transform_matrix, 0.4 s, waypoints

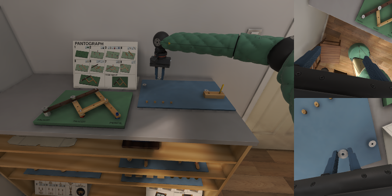R 890 -168 99, 0 -1 -100, 35 94 -1, 25. L 548 542 485, 0 0 -100, 0 -100 0, 110. Base. Head -6 34. Camera 149 -7 466, 82 -9 -57, -11 -99 0
right matrix: -0.936 0.352 -0.002 0.890 0.352 0.936 -0.007 -0.168 -0.001 -0.007 -1.000 0.099; gripper: 0.025
left matrix: 1.000 0.000 -0.002 0.548 0.000 -1.000 0.000 0.542 -0.002 0.000 -1.000 0.485; gripper: 0.110
base: 0.000 0.000 0.000
head: -0.112 0.594

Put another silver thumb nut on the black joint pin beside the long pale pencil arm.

right matrix: -0.998 -0.067 -0.004 0.884 -0.067 0.998 -0.004 -0.013 0.005 -0.004 -1.000 0.098; gripper: 0.000
left matrix: 1.000 0.000 -0.002 0.548 0.000 -1.000 -0.001 0.543 -0.002 0.001 -1.000 0.485
